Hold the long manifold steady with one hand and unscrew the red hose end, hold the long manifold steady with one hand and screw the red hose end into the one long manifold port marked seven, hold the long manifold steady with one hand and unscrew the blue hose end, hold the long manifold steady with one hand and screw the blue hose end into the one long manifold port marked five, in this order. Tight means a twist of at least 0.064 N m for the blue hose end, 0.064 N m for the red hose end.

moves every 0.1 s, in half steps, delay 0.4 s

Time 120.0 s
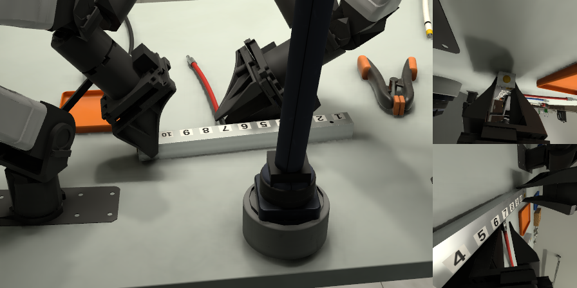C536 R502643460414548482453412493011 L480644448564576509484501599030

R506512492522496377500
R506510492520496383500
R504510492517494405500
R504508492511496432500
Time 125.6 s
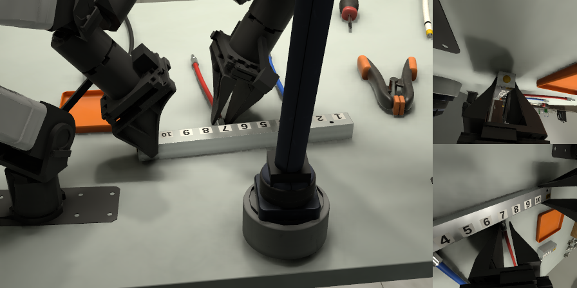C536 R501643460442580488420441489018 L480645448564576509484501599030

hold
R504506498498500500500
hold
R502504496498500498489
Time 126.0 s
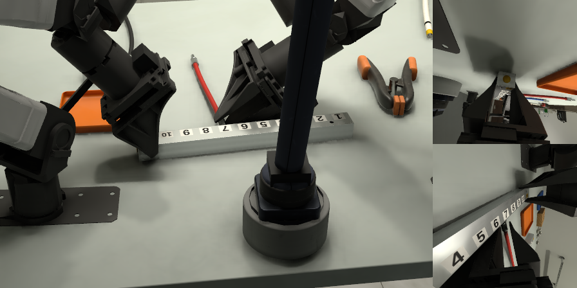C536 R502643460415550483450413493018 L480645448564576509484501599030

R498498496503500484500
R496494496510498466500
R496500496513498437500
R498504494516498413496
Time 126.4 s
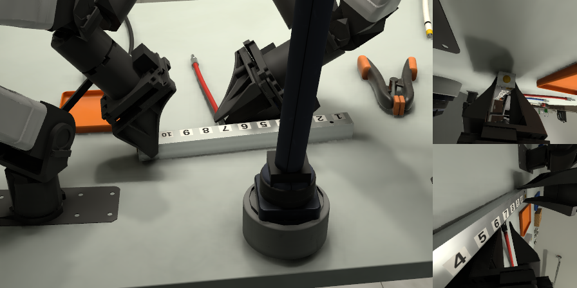C536 R502643460413546482454411493018 L480644448564576509484501599030

R500508492519498391500
R502510492522496379500
R504510492522494381504
R506508492519494389500
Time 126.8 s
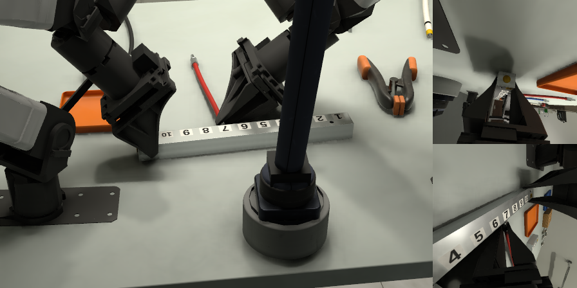C536 R501643460423562484439421491010 L480645448564576509484501599030

R504506492516494411500
R502506492511494436500
R500500496503496478500
R498498498495496518510
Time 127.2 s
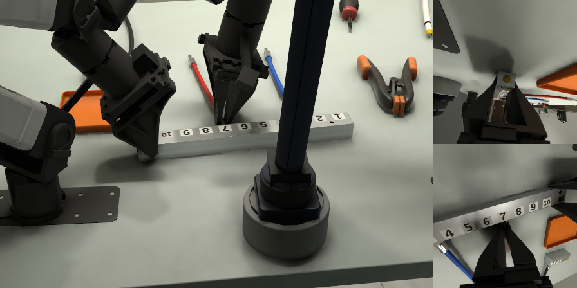C536 R501644459478597492404477486010 L480645448564576509484501599030

R494496498489496558508
R498490500486500587500
R500484504483502609500
R502482504482502619500
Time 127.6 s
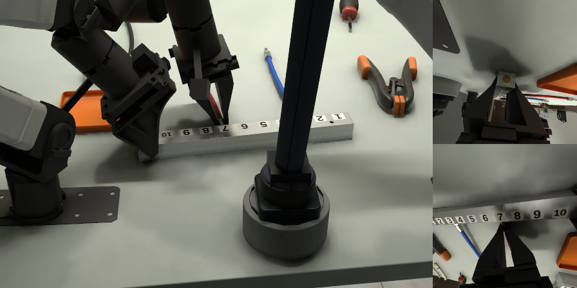C536 R503644460519598499403519485010 L480644448564576509484501599030

R504486498482500617500
R506488494483500609500
R508494492486498587500
R508498494489498562500
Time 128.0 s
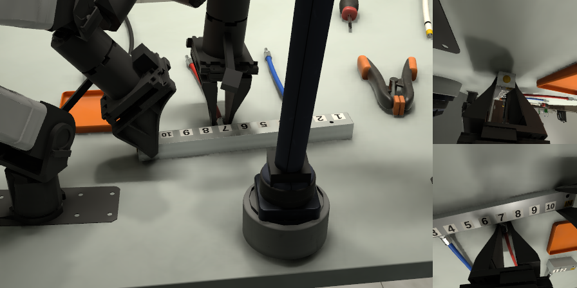C536 R501644460476597492404475486018 L480645448564576509484501599030

R502494496499496524500
R496494496507496486489
R498504494511498446500
R498506492514498417500
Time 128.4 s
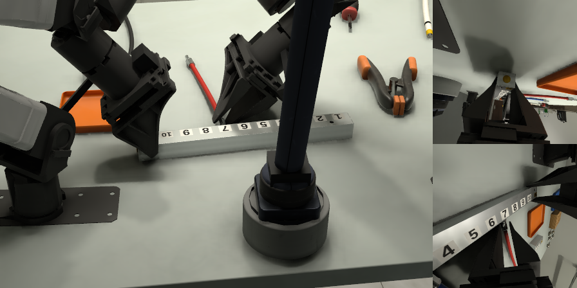C536 R501643460423562485438422492018 L480645448564576509484501599030

R500510490517498393500
R502510490520496381496
R504510490520496379500
R506510490517496389504
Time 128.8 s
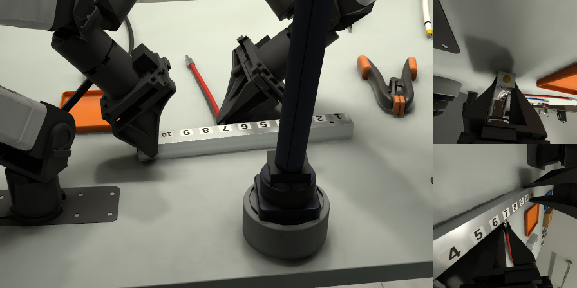C536 R501643460423562485438422491010 L480645448564576509484501599030

R504508490514496409500
R502508490509496436500
R502504492501496476500
R498502494495498518510
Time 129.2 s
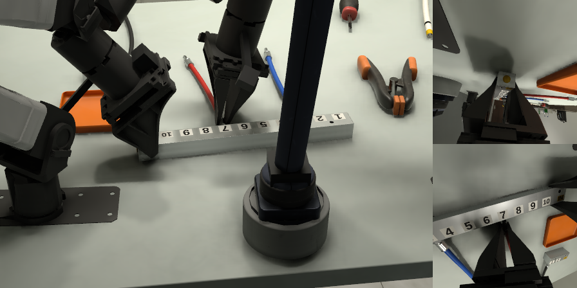C536 R501644460478597493404477485010 L480645448564576509484501599030

R496500494489498556508
R498492496486498585500
R500484504483500607500
R502484502482502619500
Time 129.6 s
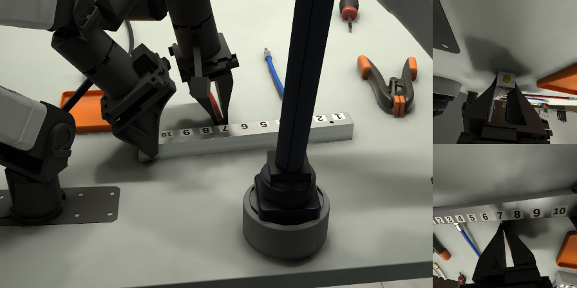C536 R503644460518598499403518485010 L480645448564576509484501599030

R504486498480502619500
R508490494483500609500
R508494494486498587500
R510498494489498562500
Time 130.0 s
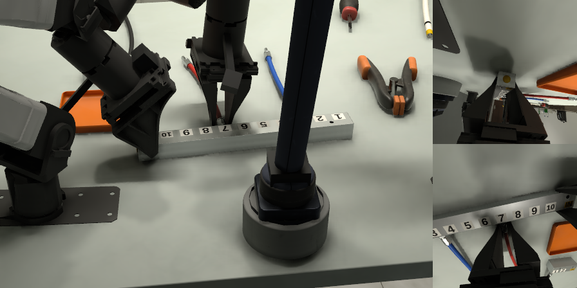C536 R501644460477597492404476485018 L480645448564576509484501599030

R502494496499496524500
R494494496507496486489
R496502496511498446500
R498508494512498416500
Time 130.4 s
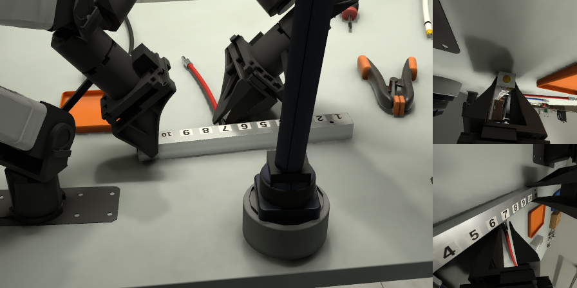C536 R501643460423562485438422492018 L480645448564576509484501599030

R500510492517498393500
R502510490520498381500
R504510490520496381496
R504508490519496387500
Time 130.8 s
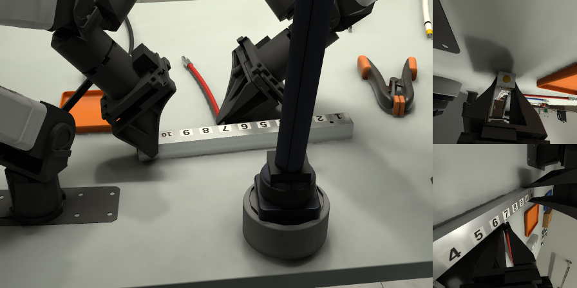C536 R501643460423562484438422491010 L480645448564576509484501599030

R502508490514496409504
R502506490511496434500
R500504492503496478500
R498500496495496518510
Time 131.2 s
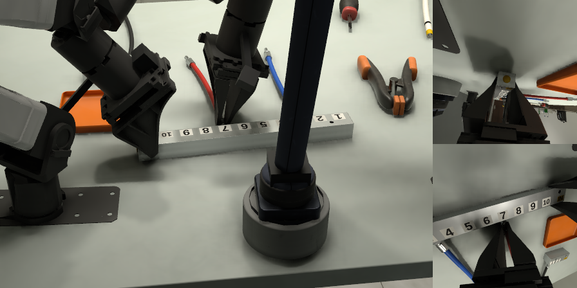C536 R501644460477597492404476486010 L480645448564576509484501599030

R496498496489498558508
R496492496486500585500
R500484502483502609500
R500482504482502619500
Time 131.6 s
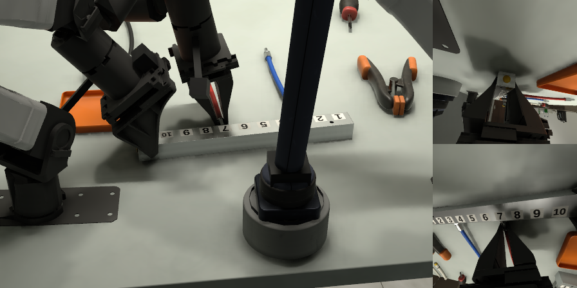C536 R503644460519598499403519485010 L480644448564576509484501599030

R504484500482500619500
R506488494483500609500
R508496494486498587500
R508500496489498564500
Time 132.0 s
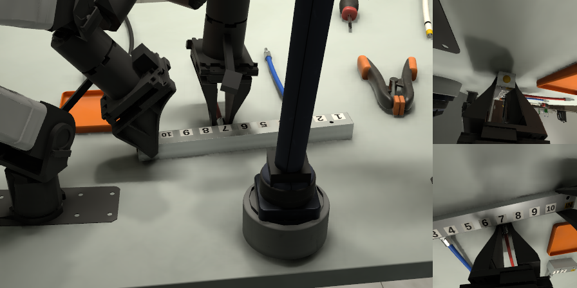C536 R501644459477597492404476486018 L480645448564576509484501599030

R506498496494498538500
hold
hold
hold
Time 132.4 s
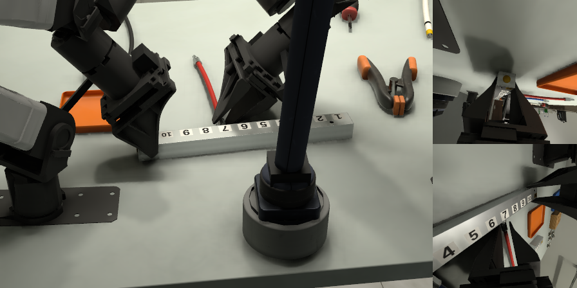C536 R501643460423562484438422492018 L480645448564576509484501599030

R500502496503500486489
R496498496507498470500
R496498498511498442500
R498504496514498417500
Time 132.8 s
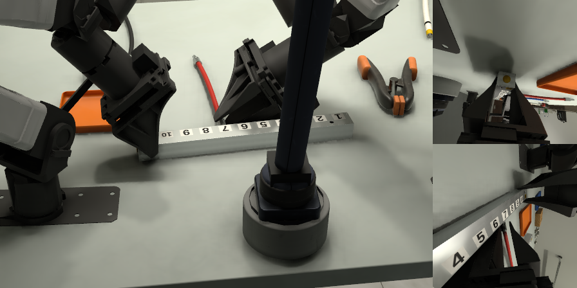C536 R502642460414548483453412493018 L480645448564576509484501599030

R500508494519496393496
R502510492522496379500
R504510492522496379500
R504510494519496387500
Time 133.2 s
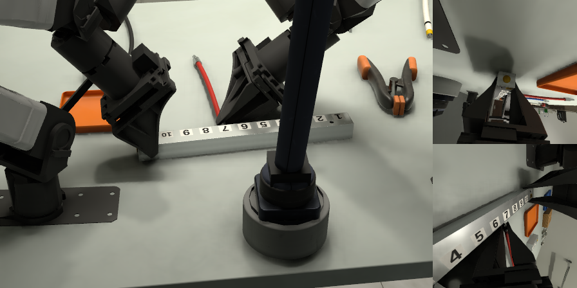C536 R502643459423562484439421491010 L480645448564576509484501599030

R504508494516494409500
R502506494511496434500
R500502496503496478500
R498500498497496518510
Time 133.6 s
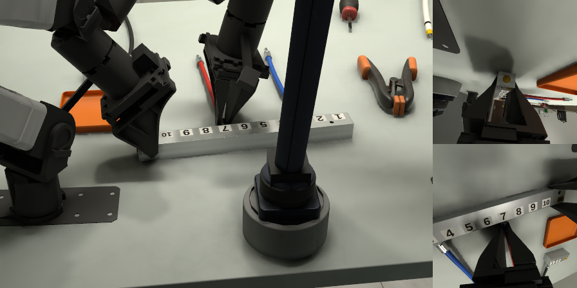C536 R502644459477597492404476486010 L480645448564576509484501599030

R496498496491496558508
R496494496486496587500
R498488500483500611500
R500482504482502623500
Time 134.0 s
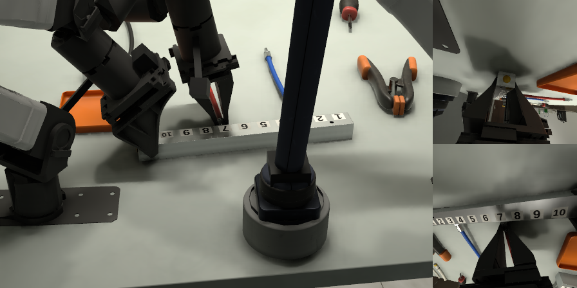C536 R503644459519598498403518485010 L480644448564576509484501599030

R504484500482502621500
R506486496483500611500
R508494494486498587500
R508498494489498562500
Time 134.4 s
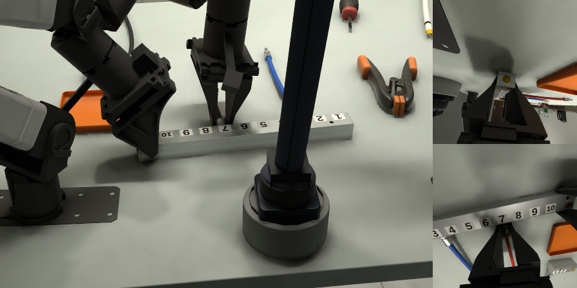C536 R501644459476597491404475485018 L480645448564576509484501599030

R502494496499498524500
R498496494507496486489
R500504494511498446500
R500508494512498414500
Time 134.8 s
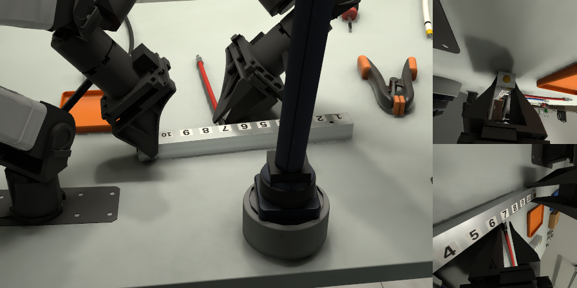C536 R501643460422561484440421492018 L480645448564576509484501599030

R500510492517498391500
R502510492520498379500
R504510492520496377496
R506510492519496385500
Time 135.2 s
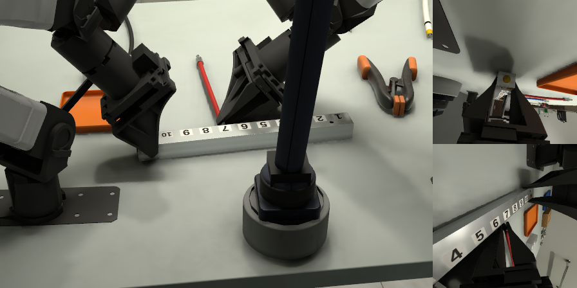C536 R502643460422561484440421491010 L480645448564576509484501599030

R504508492516496409504
R504508492511496434500
R502504494503496476500
R498502498495498516510
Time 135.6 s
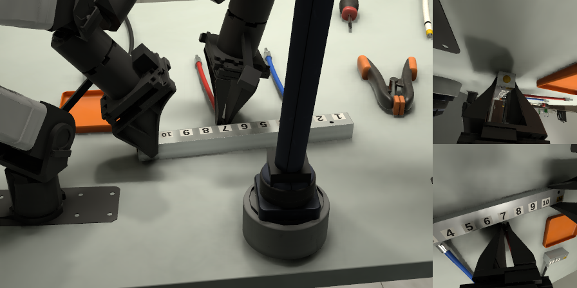C536 R501644459477597492404476486010 L480645448564576509484501599030

R496500496489498556508
R496492498486498587500
R500484504483500611500
R502480504482502623500
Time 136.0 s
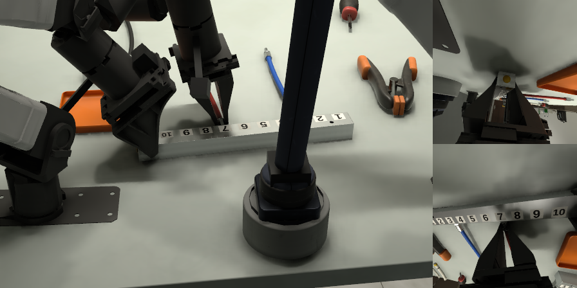C536 R503644459518598499403518485010 L480644448564576509484501599030

R506484498482502619500
R508488494483500609500
R510496494486498587500
R508498494489498562500
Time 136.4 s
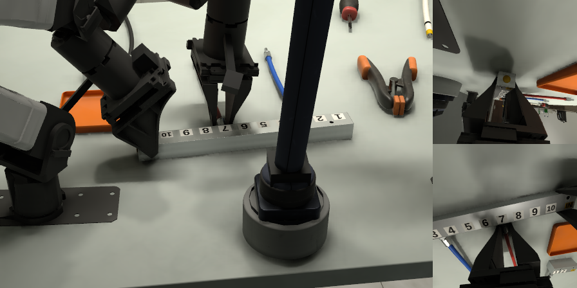C536 R501644460476597491404475485018 L480645448564576509484501599030

R500494496499496524500
R494494498507498486489
R498502496511498446500
R498504494514498417500
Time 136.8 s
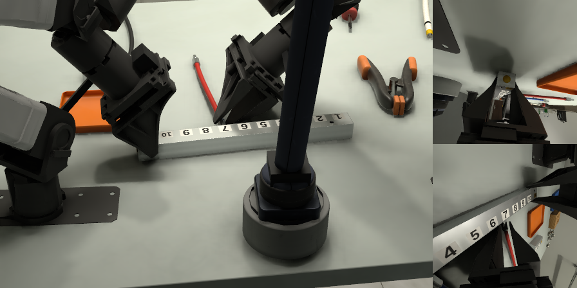C536 R502643460422561484439421492018 L480645448564576509484501599030

R500510492517496393500
R502510492520496379496
R504510490520496379500
R506510490519496387504
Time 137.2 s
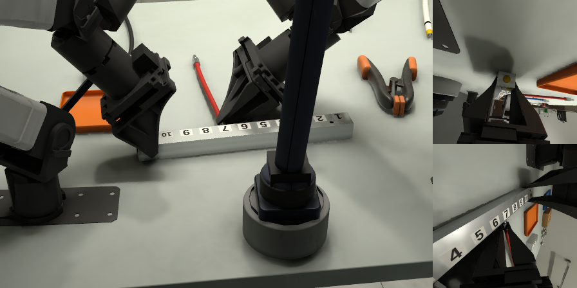C536 R502643460423561484439421491010 L480645448564576509484501599030

R504508490514496407500
R504508490509496434500
R502504492501496476500
R500500496495496518510
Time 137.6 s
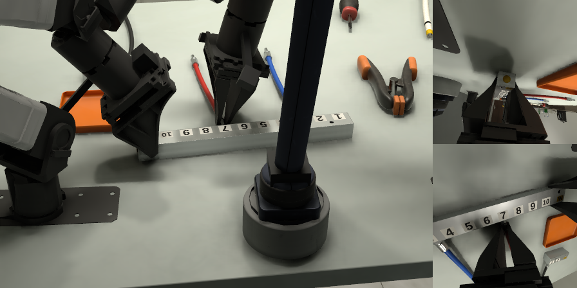C536 R501644460477597492404476486010 L480645448564576509484501599030

R496498496489498556508
R496492496486500585500
R498484502483502611500
R500480502482502621500
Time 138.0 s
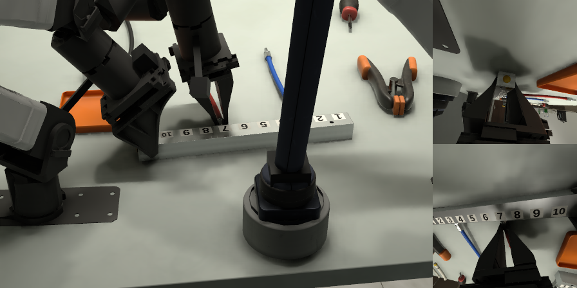C536 R503644460518598499403518485010 L480644448564576509484501599030

R504484498482500621500
R508488494483500609500
R508496494486498587500
R508500496489498564500
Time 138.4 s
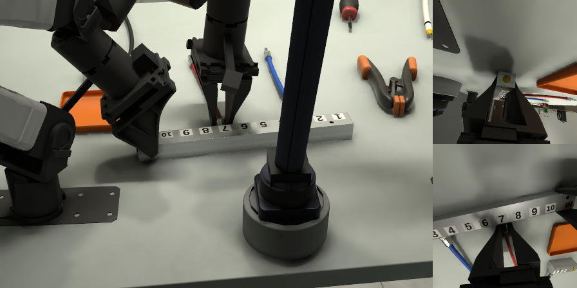C536 R501644459476597491404475486018 L480645448564576509484501599030

R504500498494498538500
hold
R504504496
hold
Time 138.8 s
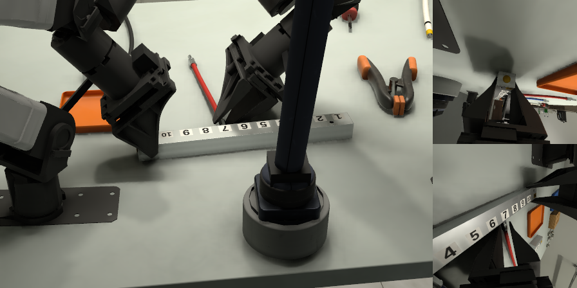C536 R502643460422561484439421492018 L480645448564576509484501599030

R502504498498500498489
R500500498503500486500
R494492498507498470500
R496498498513498441500
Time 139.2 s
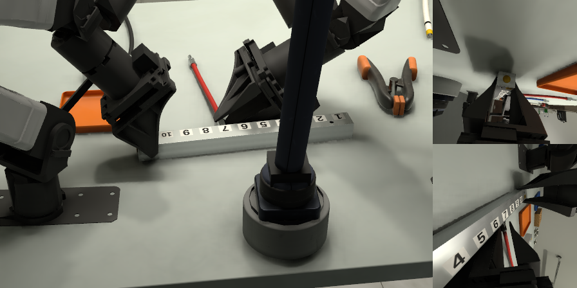C536 R502642460413547483454412493018 L480644448564576509484501599030

R498504496516498415496
R500508494519498391500
R502508494522496379500
R504508494522494379500
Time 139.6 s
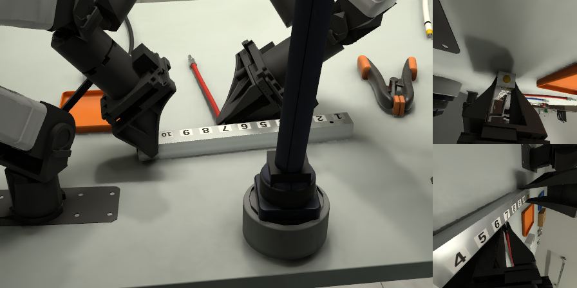C536 R502643459417553483447416493010 L480645448564576509484501599030

R506506494521494387500
R506502494516496409500
R504500494511496436500
R502498496503496478500
